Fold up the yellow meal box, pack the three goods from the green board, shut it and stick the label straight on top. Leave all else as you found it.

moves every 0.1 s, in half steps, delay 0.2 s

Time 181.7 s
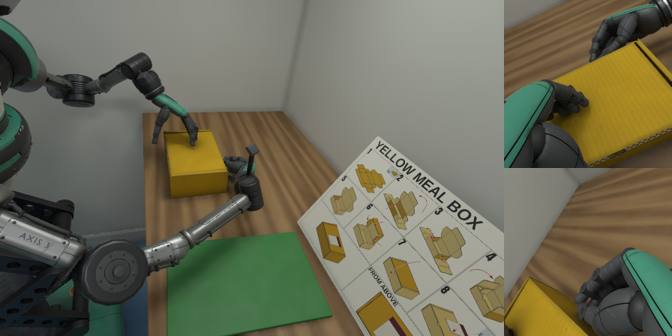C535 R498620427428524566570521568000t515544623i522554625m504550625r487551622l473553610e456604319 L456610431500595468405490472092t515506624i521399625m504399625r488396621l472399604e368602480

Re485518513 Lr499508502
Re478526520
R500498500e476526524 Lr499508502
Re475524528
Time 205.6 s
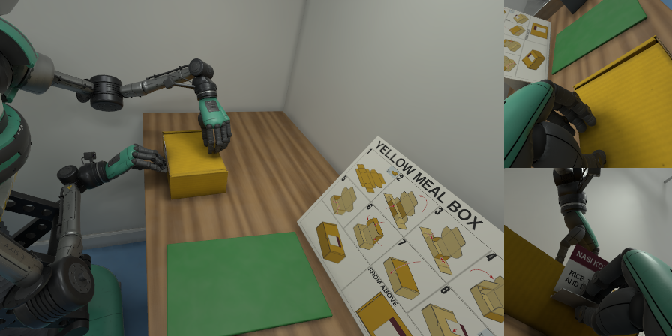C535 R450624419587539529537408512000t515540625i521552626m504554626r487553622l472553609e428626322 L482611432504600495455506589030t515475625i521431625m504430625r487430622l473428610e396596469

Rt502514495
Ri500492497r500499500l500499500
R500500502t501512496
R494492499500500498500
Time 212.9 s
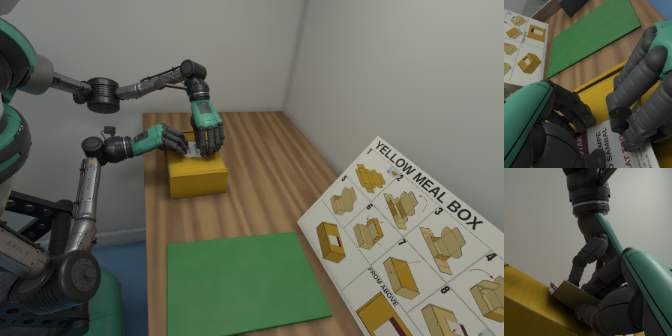C535 R464612427579553531551415515000t516542624i521552626m504553625r487548622l473549610e429626326 L477611427503600495453506588029t515474624i521431625m504430625r487430622l473428610e393599470

Lt499503501
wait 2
R500496500t500506498i499496498m500498499 Lt499503501
Rt499500500i500499500m500499500
R500494500t500499500i500501500m500501500r500501500l500501500
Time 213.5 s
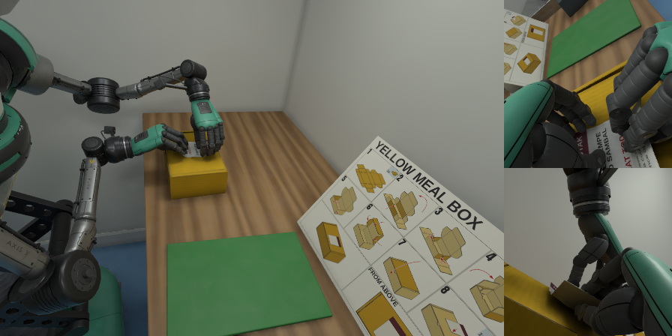C535 R464612427579553531551415515000t516542624i521552626m504553625r487548622l473549610e429626326 L477611427503600495453506588029t515475624i521431625m504430625r487430622l473428610e393599470

R500494500t500499500i500502500m500502500r500502500l500502500 Lt499504501
Rt500500499i500503500m500503500r500503500l500503500
Rt500500499i500504500m500504500r500504500l500504500
Rt500495499i500509500m500508500r500513501l500511500
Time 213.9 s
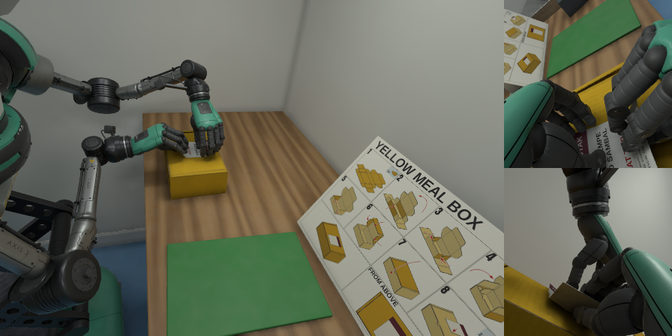C535 R465611427579553531551415515003t516536625i521553625m504554625r487549622l473551610e429626326 L477611427503600495453506588030t515475624i521431625m504430625r487430622l473428610e393599470

Rt500495498i500507500r500511500
R500498500t499496498m500504500l500506499
Rt499497499r500503499l500505500
R496500500
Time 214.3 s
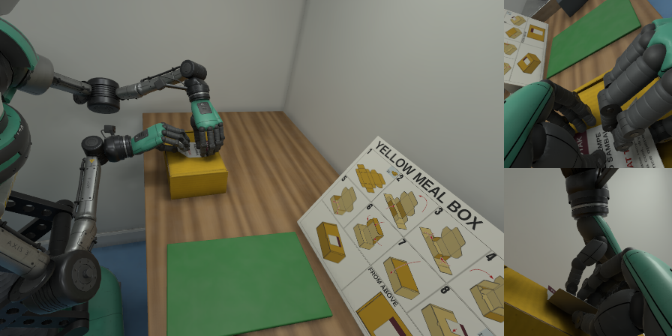C535 R465611427579553531551415515014t516532624i521561625m504561625r487560622l473560610e429625326 L477611427503600495453506588030t515475624i521431625m504430625r487430622l473428610e393599470

R492500497 Lt498504501
R490500497
R486500497
R484500497t498498501
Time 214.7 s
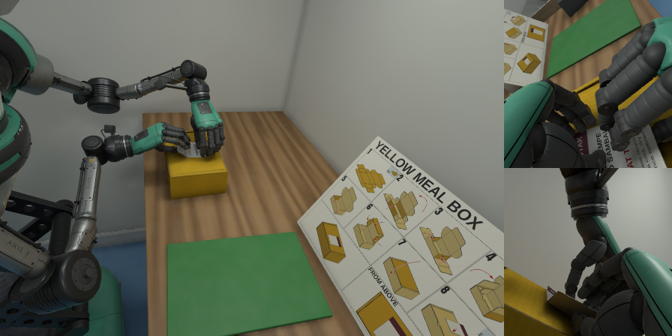C535 R465611427579553531551415515017t516531623i521562625m504562625r487563621l473565609e429626326 L477611427503600495453506588030t515475624i521431625m504430625r487430622l473428610e393599470

R482500496t498498501
R484500495
R488500497
hold
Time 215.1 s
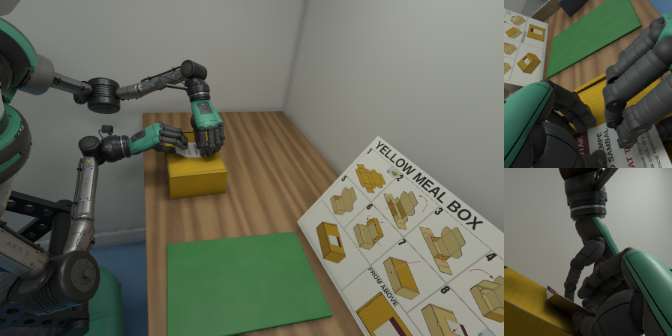C535 R462611426579553532551415515016t515531624i521562625m504562625r487563621l473565609e428626325 L477611427503600495453506588030t515476624i521431625m504430625r487430622l473428610e393599470

L502522502
L502524502
R502502500t500500501
R498500500
R492496497t501500500
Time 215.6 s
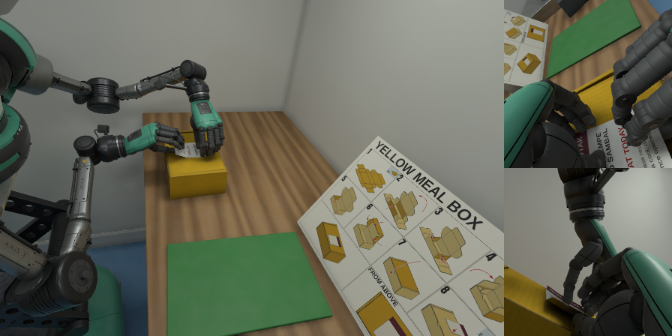C535 R461611426579553532551415515017t514530624i521562625m504562625r487563621l473565609e428626325 L477611427503600495453506588030t515475624i521431625m504430625r487430622l473428610e393599470

R488496497 Lt498505501
R486498495t501501499
R484498495
R482498494
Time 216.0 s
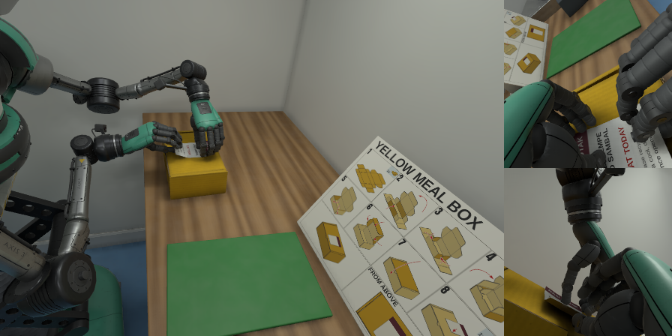C535 R458610425579553532551415515017t515530625i521562625m504562625r487563621l473565609e427627325 L477611427503600495453506588030t515475624i521431625m504430625r487430622l473428610e393599470

R480498494
R480500494 Lt498505502
R488502497
hold
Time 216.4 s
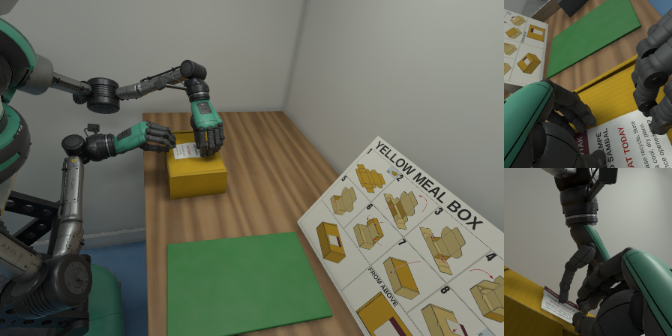C535 R455609424579553532551415515016t515531624i521562625m504562625r487563621l473565609e425627325 L477611427503600495453506588030t515475624i521431625m504430625r487430622l473428610e393599470

hold
Lt498506500
hold
L500524502
R506502503
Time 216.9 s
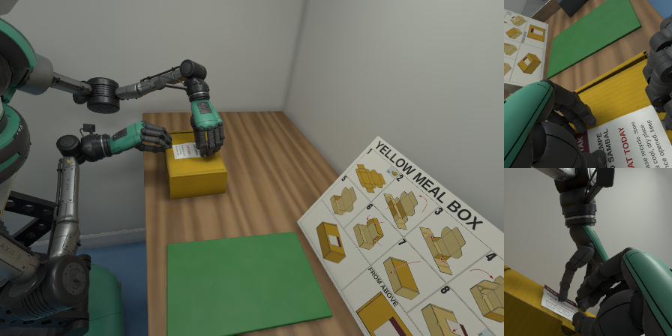C535 R453610423579553532551415515016t515531624i521562625m504562625r487563621l473565609e424628325 L477611427503600495453506588030t515475625i521431625m504430625r487430622l473428610e393599470

R506502505
hold
Lt499505501
hold
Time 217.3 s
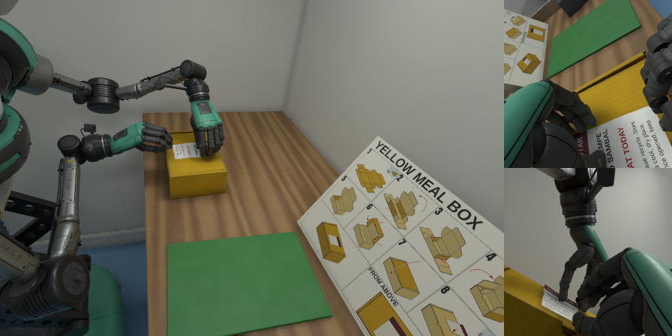C535 R453610423579553532551415515016t515531624i521562625m504562625r487563621l473565609e425628325 L477611427503600495453506588030t515476624i521431625m504430625r487430622l473428610e393599470

hold
R483512490496502504500e494502497
R462522478493504509500e481508492
R458534476491504513500e473510489 Lt499506501
R468542481491504515500
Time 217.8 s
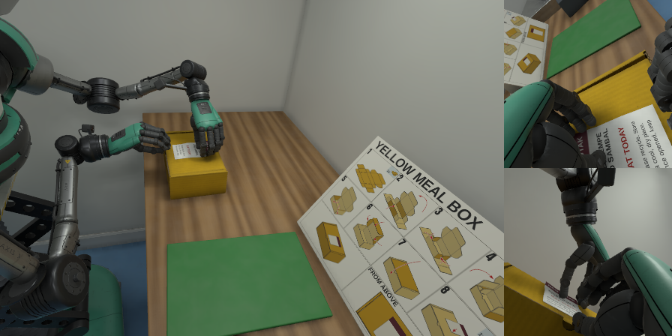C535 R449612421578556529553417517016t515531624i521562625m504562625r487563621l473565609e423628324 L477611427503600495453506588030t515476624i521431625m504430625r487430622l473428610e393599470

R487546489490504517500
R504544496490502517500
R520540502493500515500
R526534502495500514500
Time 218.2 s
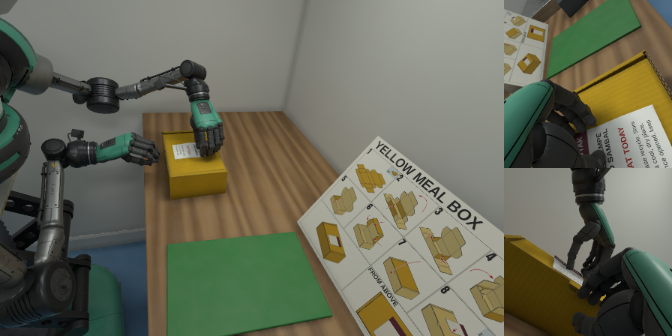C535 R444620418572565524562424520016t515531624i521562625m504562625r487563621l473565609e419630322 L477611427503600495453506588030t515476624i521431625m504430625r487430622l473428610e393599470

R520522502
L500524502
hold
hold
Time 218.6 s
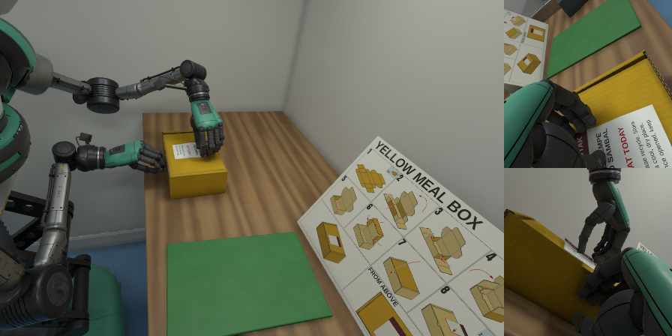C535 R448626418567570522567429522016t515531624i521562625m504561625r487563621l473565609e418630321 L477611427504600495453506588030t515476624i521431625m504430625r487430622l473428610e393599470

Rm499502501 L490516497t500506501
L479508492
L467508487
Rm500503501 L459508484t504505501
L456508482t505503501
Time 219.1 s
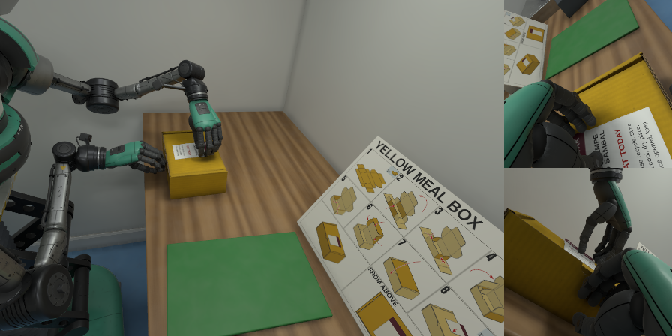C535 R448626418567570522567429522015t515531624i521562625m504561625r487563621l473565609e418630321 L474611426503600495453506588031t511477624i521431625m504430625r487430622l473428610e391600471

L456508482t506502501
Rm500504502 L457510484
L459510486t505500500
L473510489t505500500
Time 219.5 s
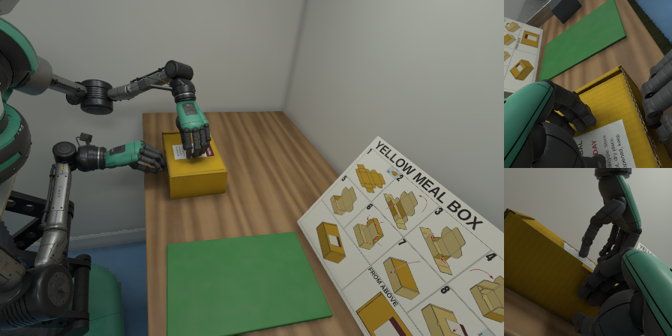C535 R448626418568570522567429522015t515531624i521562625m504561625r487563621l473565609e418630321 L465612422504600494453507588034t514479625i521431625m504430625r487430622l473428610e384603473

Rm500504501 Lt505499500
Rm500504501
Rm500505501 Lt504499500
Lt504499500
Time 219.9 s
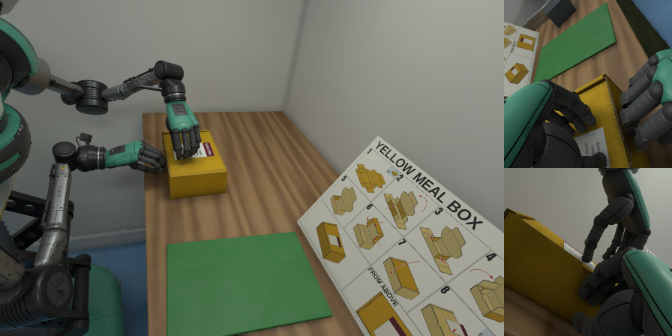C535 R448626418568570522567429522016t515531624i521562625m504561625r487563621l473565609e418630321 L461612421503600494453507588032t515478625i521431625m504430625r487430622l473428610e382603473

Rm500505501 Lt504498500
L500506500
L510490505
Rm500505501 L525474514t503498500
L554472527t499499500
L577482539t497500500
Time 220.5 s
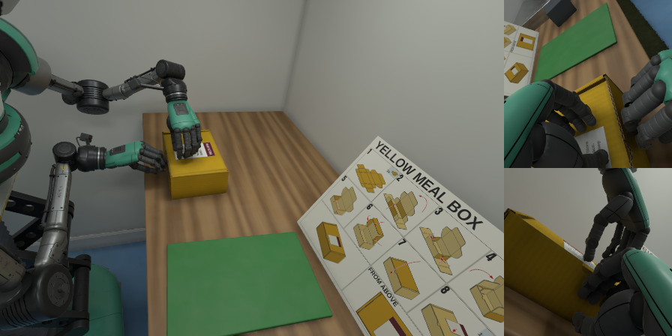C535 R448626418567570522567429522017t515531624i521562625m504564626r487563621l473565609e418630321 L463610422503600494453507588030t519476625i521431625m504430625r487430622l473428610e384602473

L588496546
Rm500501500 L582506546t498500500
Rm500500501 L553520531
Rm500499500 L525526514
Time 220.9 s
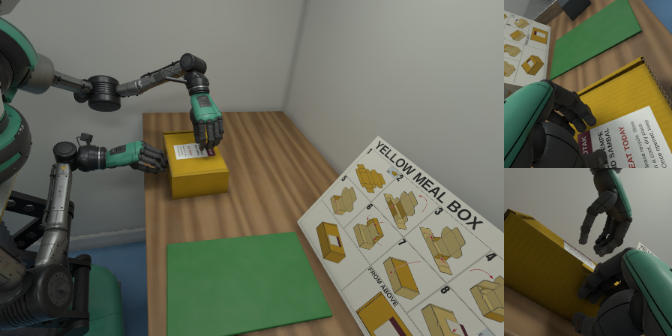C535 R448626418567570522567429522017t515531624i521562625m504565626r487563621l473565609e418630321 L478608430502600493453507588030t516475624i521431625m504430625r487430622l473428610e393598471

L508520505
Rm500499500 L500508500
Rm500498500 L488506495
L475506492t499501500
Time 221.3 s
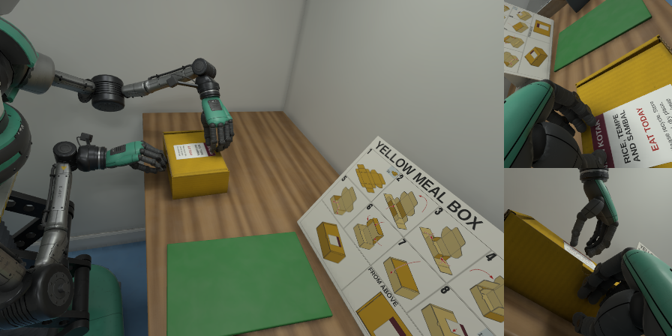C535 R448626418567570522567429522017t515531624i521562625m504564626r487563621l473565609e418630321 L483611433503600494453507588030t515475624i521431625m504430625r487430622l473428610e397596468

L461506486t501501500
L451508483
L449508483
L449508483t503503501
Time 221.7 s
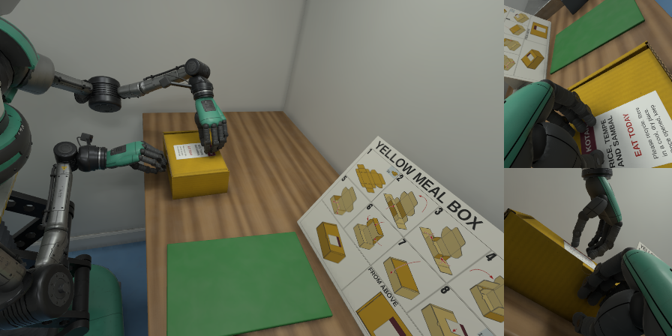C535 R448626418567571522567429522016t515531624i521562625m504562626r487563621l473565609e418630321 L477612431504600494453507588029t513474624i521431625m504430625r487430622l473428610e392599471

L447508483
L448508481
L447508483t504504501
L451508483
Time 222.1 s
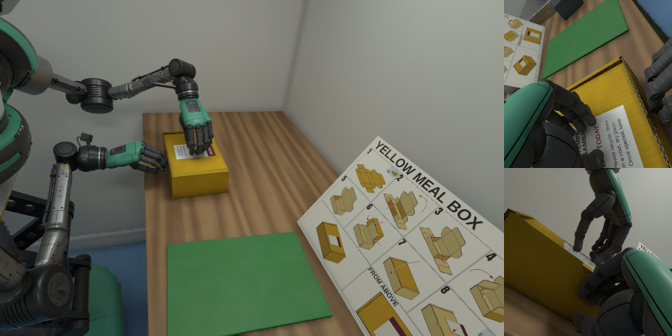C535 R448626418567571522567429522016t515531624i521562625m504562626r487563621l473565609e418630321 L468612428504600494453507588029t514474624i521431625m504430625r487430622l473428610e386601473

L467508489
L488506495t504504501
L511490493
L529474489
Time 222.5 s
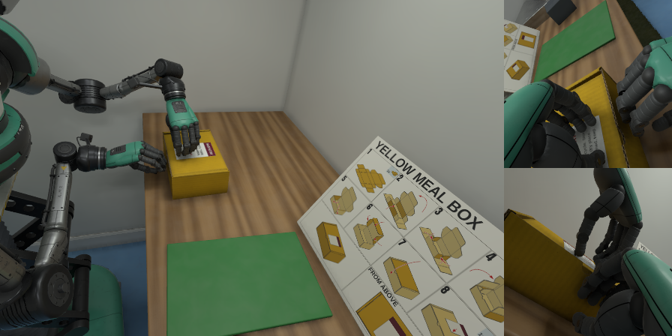C535 R448626418567571522567429522016t515531624i521562625m504562626r487563621l473565609e418630321 L460612425504600494453507588029t514475624i521431625m504430625r487430622l473428610e379603475

L563472490t500501500
L593482493t498498499
L605494490
R500500500 L598504487t498498500
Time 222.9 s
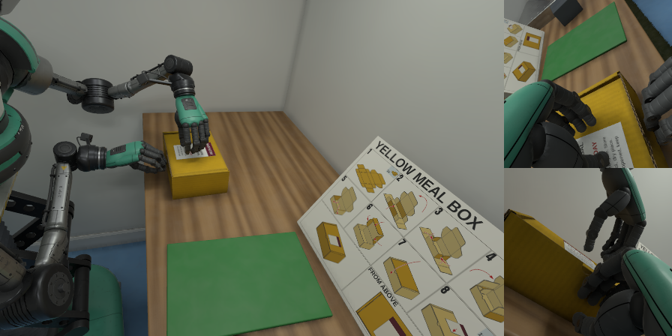C535 R448626418567571522567429522016t515531624i521562625m504562626r487563621l473565609e418630321 L472608423503600494453507588032t517478625i521431625m504430625r487430622l473428610e392600470

L567518490t499499500
L534526497
L510522501
hold
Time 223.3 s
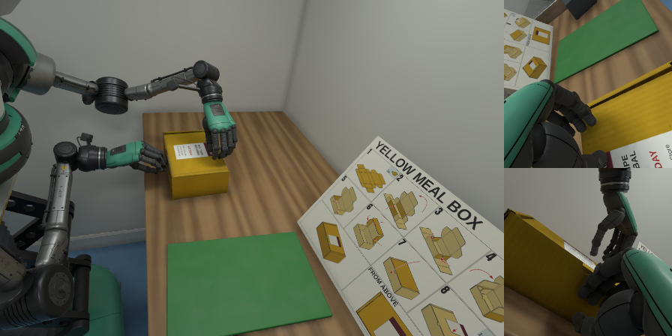C535 R448626418567571522567429522016t515531624i521562625m504562626r487563621l473565609e418630321 L487611421502600494453507588030t515476624i521431625m504430625r487430622l473428610e402596464

L488506497
L475506492
L461506486
L451508483
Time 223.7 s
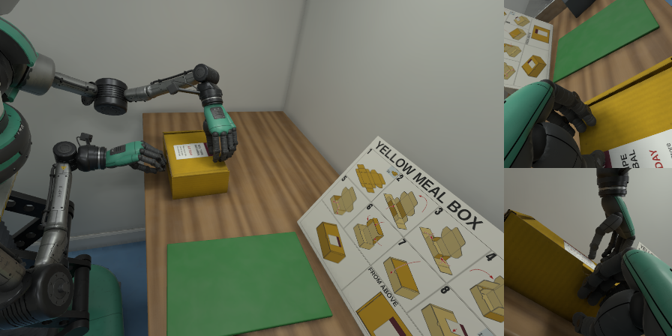C535 R448626418567571522567429522016t515531624i521562625m504562626r487563621l473565609e418630321 L485611421503600494453507588029t513474624i521431625m504430625r487430622l473428610e400597464

L447508483t502502501
L447508483
L449508483t503503501
L449508483
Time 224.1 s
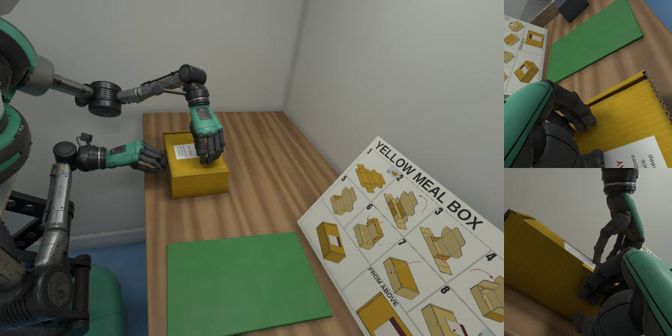C535 R448626418567571522567429522016t515531624i521562625m504562626r487563621l473565609e418630321 L475612417504600494453507588028t513474624i521431625m504430625r487430622l473428610e394601467

L447510483t504504501
L449510485t504504501
L467510491
L486508497t505504501
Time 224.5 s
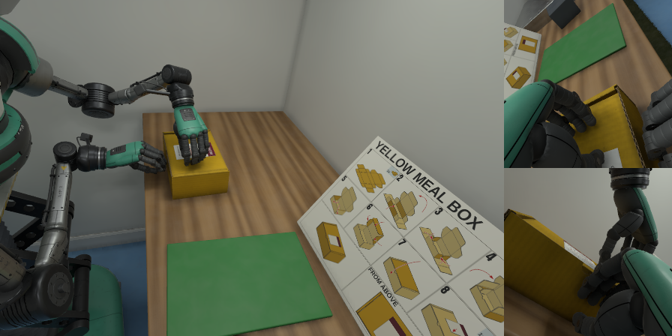C535 R448626418567571522567429522016t515531624i521562625m504562626r487563621l473565609e418630321 L465612414504600494453507588029t513474624i521431625m504430625r487430622l473428610e387604470

Lt505505501
hold
L496506500
L497492508
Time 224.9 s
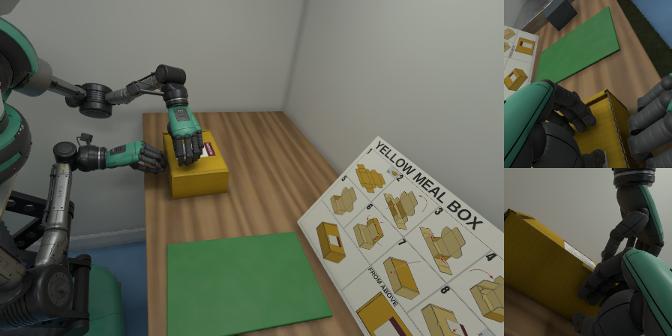C535 R448626418567571522567429522016t515531624i521562625m504562626r487563621l473565609e418630321 L464612414504600494453507588029t515475624i521431625m504430625r487430622l473428610e386604470

L504478520t504505501
L522472546t500501500
L534480567t497498499
L539494574t497497499
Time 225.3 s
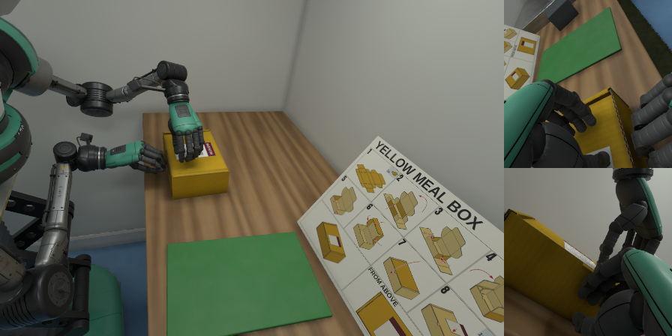C535 R448626418567571522567429522016t515531624i521562625m504562626r487563621l473565609e418630321 L466609418503600494453507588034t519479625i521431625m504430625r487430622l473428610e387602471

L538506566
L524520542t499499500
L510528519
L502520504
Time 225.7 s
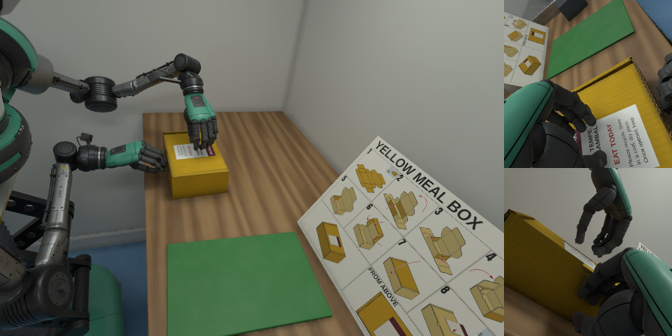C535 R448626418567571522567429522016t515531624i521562625m504562626r487563621l473565609e418630321 L473609431503600493453507588031t516476624i521431625m504430625r487430622l473428610e389599472

hold
hold
hold
R499462492495498516500t500494501i500506500m500506500r500506500l500506500e501500512 L497478508t499506500i500495500m500495500r500495500l500495500
R498424484489498531500t500497501i500503500m500503500r500503500l500503500e499500532 L494452520500498500500t499505500i500497500m500497500r500497500l500497500
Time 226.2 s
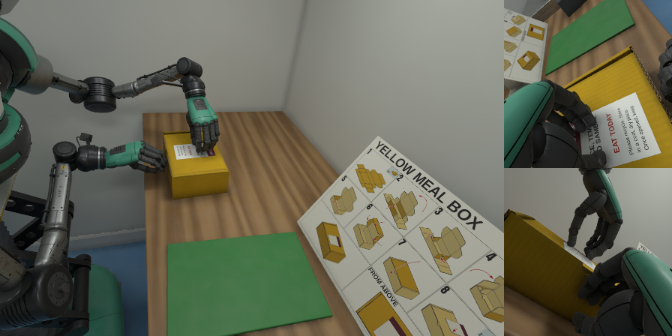C535 R448626418567571522567429522016t515531624i521562625m504562626r487563621l473565609e418630321 L473612432503600494453507588030t515476624i521431625m504430625r487430622l473428610e389600472

R507408485488498539500t500493500i500507500m500507499r500507500l500507500e497496556 L487434535500488498500t500508500i500492500m500492500r500492500l500493500
R523412488487500537500t500489500i500511500m500511500r500511500l500510500e497490574 L479434548498476498500t500511500i500489500m500489500r500489500l500489500
R538410483487498537500t500484500i500515500m500515500r500512500l500515500e523476580 L472436564498468498500t500515500i500484500m500485500r500486500l500485499
R542414478487496535500t500483500i500517500m500516500r500514501l500517499e555460573 L467442573498466500500t500516500i500484500m500484500r500484500l500486497
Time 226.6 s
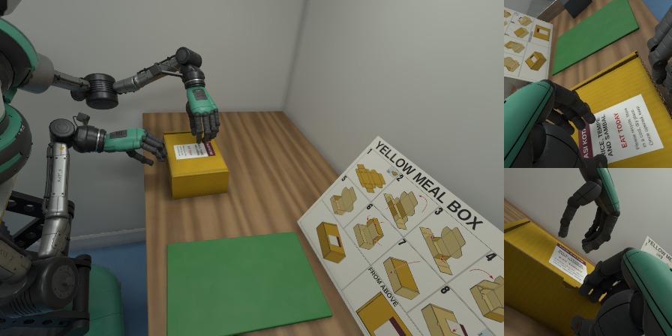C535 R448612415550585518580447527028t515525625i521568625m504568625r487569621l472571610e418629331 L471602437504600494448507585044t515483624i521424625m504424625r487424622l473421610e387596476

R528444483492496521500t500486500i500513500m500513500r500514500l501510499e550466545 L464452581498468500500
L462462585498470500500
R500498498l500502500 L458474588498470498500
Rl500501500 L458484584498474498500
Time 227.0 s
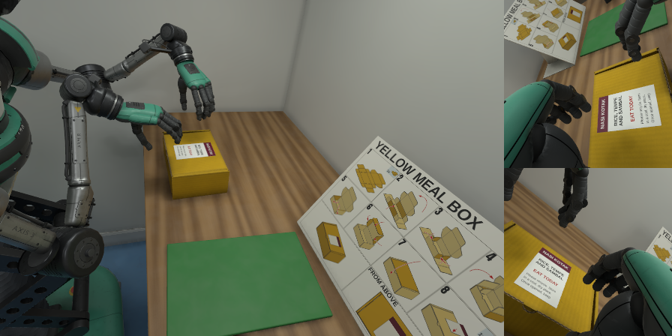C535 R454598412532594512588466532067t515506625i521588626m504587626r487587622l473589609e426624341 L465591453507600494430509570079t515500624i521406626m504406625r487406622l473405607e377592483

Rl500501500 L473492554500484500500
Rl500501500 L490496519
hold
L502500498
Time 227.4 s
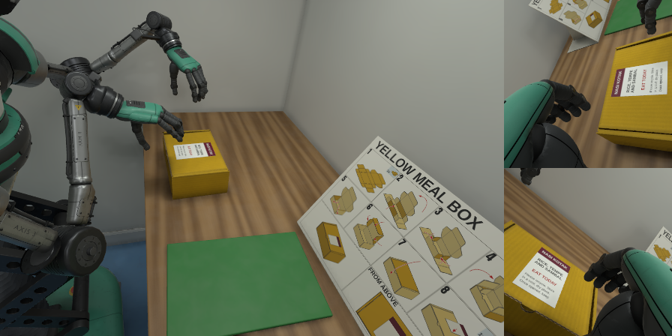C535 R454598412532594512588465532071t515504625i521589626m504589626r487590621l473591609e426624341 L458588467509599494420511558080t515501624i521406625m504406625r487405622l473405607e368591486

hold
hold
R498498500
R496498498
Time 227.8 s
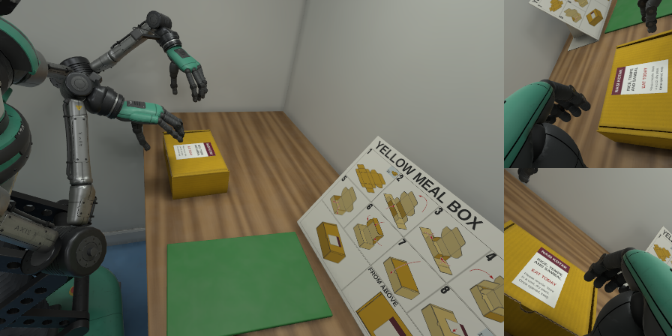C535 R454598412532594512588465532071t515504625i521589626m504589626r487590621l473591609e426624341 L458588467508599494420510559080t515501624i521406625m504406625r487405622l473405607e369591486

R496498498
hold
hold
hold
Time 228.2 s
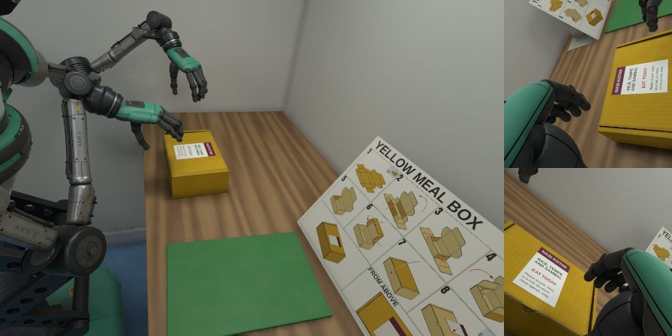C535 R454598412532594512588465532071t515504625i521589626m504589626r487590621l473591609e426624341 L458588467508599494420510559080t515501624i521406625m504406625r487405622l473405607e369591486

B494500500
B480500500
R494496497500500500500 B464500500
R486492495 B454500499
B452500499
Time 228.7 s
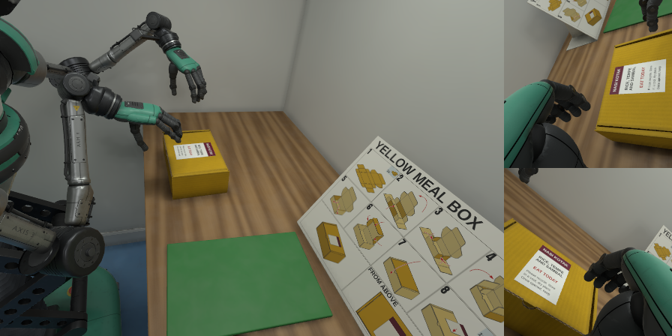C535 R450599410532594511589466532071t515504625i521589626m504589626r487590621l473591609e418624338 L455589466507600494420510559080t515501624i521406625m504406625r487405622l473405607e362591483

B458500499
B472500500
hold
hold
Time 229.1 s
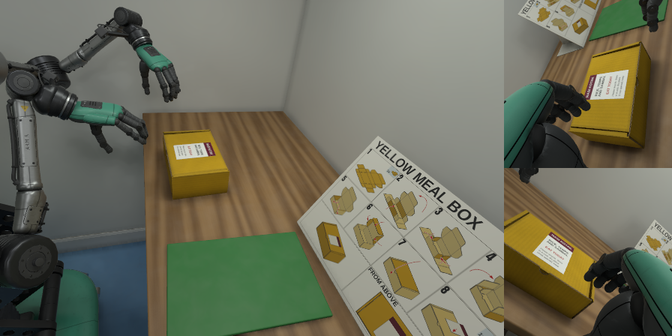C535 R431597402533594512588465532071t515504625i521589626m504589626r487590621l473591609e403624332 L435587457509599494420510559080t515501624i521406625m504406625r487405622l473405607e346591477

hold
hold
hold
hold
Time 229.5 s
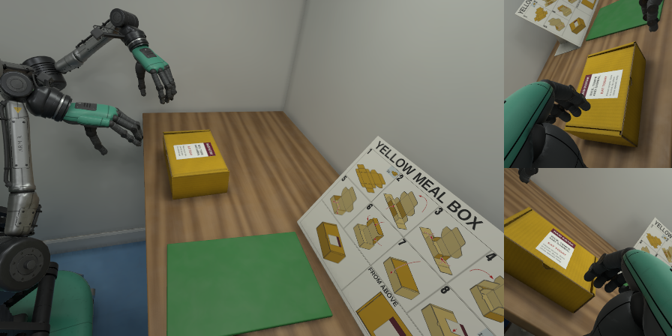C535 R431598402532594512588466532071t515504625i521589626m504589626r487590621l473591609e402624332 L436589458508600494420510559080t515501624i521406625m504406625r487405622l473405607e346591477

hold
hold
hold
hold
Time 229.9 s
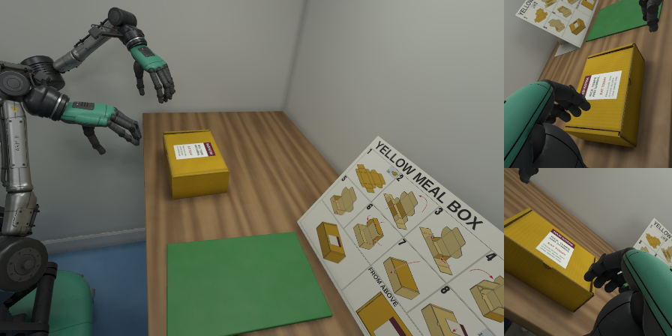C535 R430598402532594512588466532071t515504625i521589626m504589626r487590621l473591609e402624332 L435588458508599494420510559080t515501624i521406625m504406625r487405622l473405607e346591477

hold
hold
hold
hold
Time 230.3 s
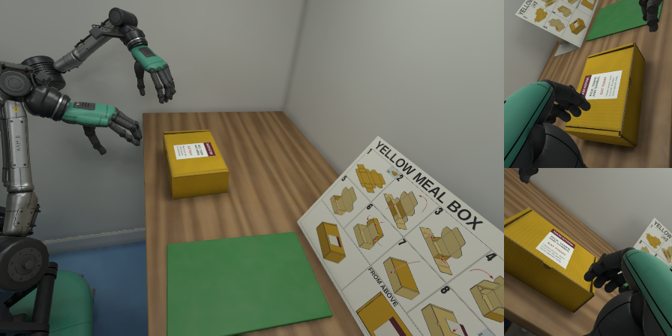C535 R430598402532594512588466532071t515504625i521589626m504589626r487590621l473591609e402624332 L435588458508599494420510559080t515501624i521406625m504406625r487405622l473405607e346591477

hold
hold
hold
hold
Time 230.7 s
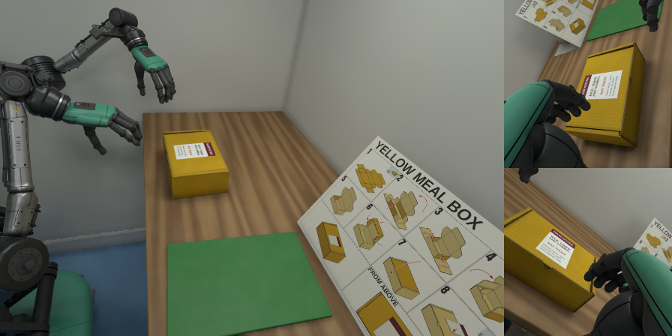C535 R431598402532594512588466532071t515504625i521589626m504589626r487590621l473591609e402624332 L435588458508599494420510559080t515501624i521406625m504406625r487405622l473405607e346591477

hold
hold
hold
hold
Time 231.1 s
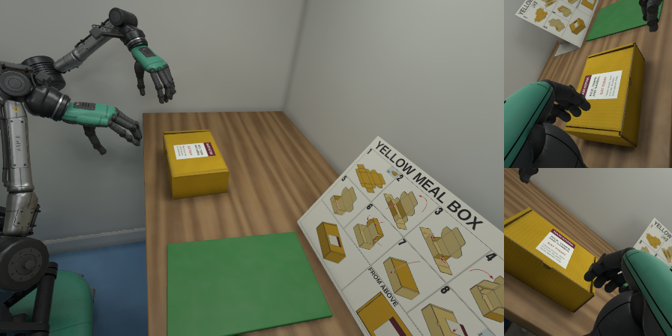C535 R431598402532594512588466532071t515504625i521589626m504589626r487590621l473591609e402624332 L435588458508599494420510559080t515501624i521406625m504406625r487405622l473405607e346591477

done
